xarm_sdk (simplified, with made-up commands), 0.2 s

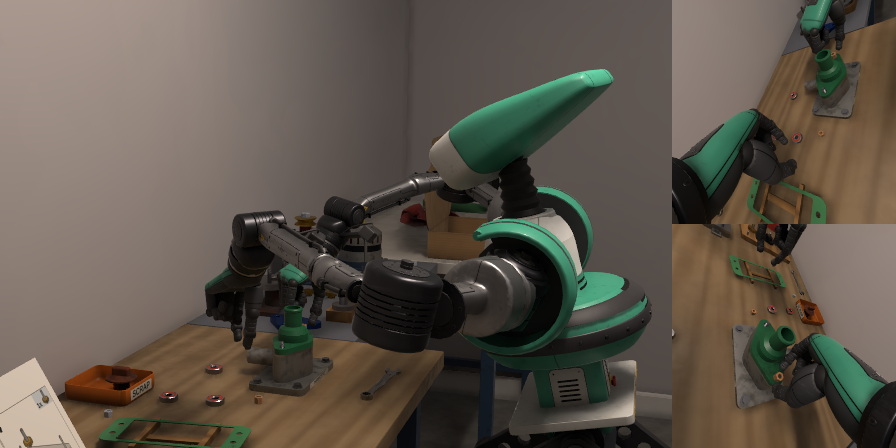R 486 -51 94, -1 1 -100, 60 80 0, 12, tips 14 27 124, 16 64 124, 6 43 72, -10 40 64, -22 40 58. L 492 216 137, 1 0 -100, -71 70 0, 15, tips 15 -26 124, 15 -68 126, 6 -44 74, -10 -40 66, -21 -39 59. Base. Camera -101 1554 575, 31 -94 -17, -95 -31 1
right.set_servo_cartesian([486.3, -50.8, 94.0, 179.8, -0.8, 143.3])
right.set_gripper_position(104)
right.move_thumb(13.9, 26.5, 124.4)
right.move_index(16.2, 63.7, 124.1)
right.move_middle(6.3, 42.8, 72.5)
right.move_ring(-9.5, 39.9, 63.8)
right.move_little(-21.7, 39.7, 57.8)
left.set_servo_cartesian([492.3, 215.6, 137.2, -179.7, 0.4, -134.6])
left.set_gripper_position(131)
left.move_thumb(15.1, -26.0, 124.1)
left.move_index(15.4, -67.9, 125.6)
left.move_middle(6.2, -43.6, 74.0)
left.move_ring(-10.2, -40.4, 65.8)
left.move_little(-21.2, -38.8, 59.4)
base.move(0.0, 0.0, 0.0)

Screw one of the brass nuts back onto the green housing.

right.set_servo_cartesian([487.0, -51.1, 91.9, 180.0, -1.1, 143.2])
right.set_gripper_position(120)
right.move_thumb(14.1, 26.5, 124.5)
right.move_index(15.1, 66.9, 124.8)
right.move_middle(5.8, 43.7, 73.8)
right.move_ring(-9.5, 39.9, 65.5)
right.move_little(-21.7, 39.7, 59.0)
left.set_servo_cartesian([492.8, 215.4, 136.9, -179.8, 0.4, -134.6])
left.set_gripper_position(129)
left.move_thumb(15.3, -25.9, 124.0)
left.move_index(15.3, -66.7, 125.0)
left.move_middle(6.0, -43.1, 74.2)
left.move_ring(-10.4, -40.5, 65.8)
left.move_little(-20.9, -39.0, 59.9)
base.move(0.3, -0.2, 0.0)
